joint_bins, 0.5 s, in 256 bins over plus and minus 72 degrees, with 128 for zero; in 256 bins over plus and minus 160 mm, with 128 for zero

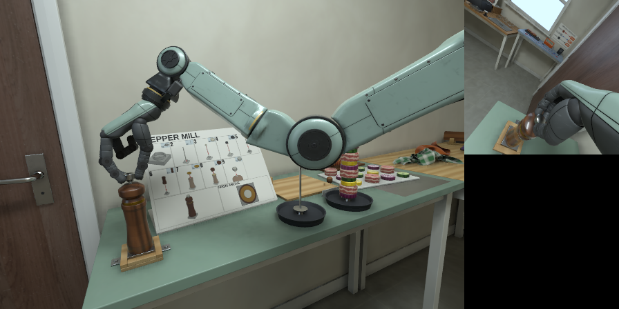R joints -3 54 73 21 -95 -28, 810 133 202, 0 1 -100, 78 63 1, 13, tips 19 41 148, 31 74 149, 8 73 149, -13 52 67. Torso joints 589. Base. Camera 404 488 325, 40 -90 -19, -92 -39 -6

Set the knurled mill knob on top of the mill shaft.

128 127 127 128 130 127 0 128 128 128 128 128 128 128 128 128 128 128 128 128 128 128 128
